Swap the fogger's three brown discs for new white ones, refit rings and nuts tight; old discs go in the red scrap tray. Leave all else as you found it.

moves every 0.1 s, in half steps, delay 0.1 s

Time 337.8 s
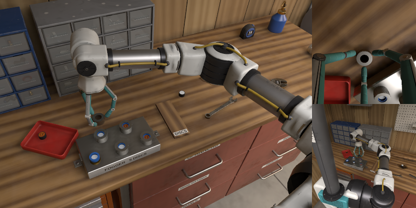C546 R452678401500600500575500434048t500470699i526515699m474515699e545611395

hold
hold
hold
Rt500502500i498499500m502499500
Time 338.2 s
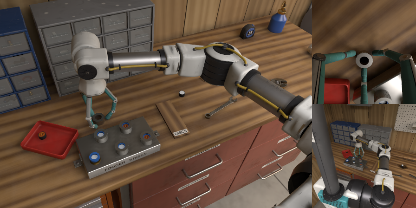C546 R452680401500600500575500434048t500470699i526515699m474515699e545612395

Rt500504500i496498500m504497500
Rt500504500
Rt500504500i496498500m504498500
Rt500504500i496498500m504498500
Rt500499500i501500500m500501500
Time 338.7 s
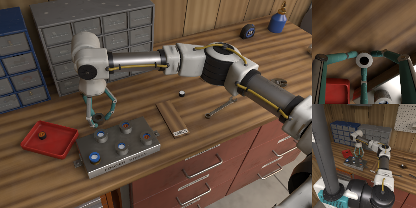C546 R452680401500600500575500434038t500475699i522513700m478513700e545612395

Rt500505499i492495498m508495498
Rt500513496i483490494m517490494
Rt500518494i477487491m523487491
R500494496i478488492m522487492
R500488496t500516495
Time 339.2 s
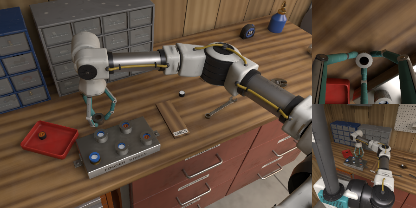C546 R452680401500600500575500434035t500476698i521512699m479512699e545612395

R501478497
R499474498m522486492
R499480498
R499488496
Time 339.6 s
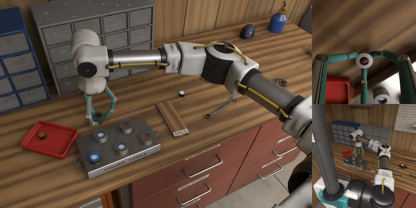C546 R453678401500600500575500434035t500477698i521512699m479513699e545610395

hold
hold
hold
R502474493500488500500
R503450486500472500500
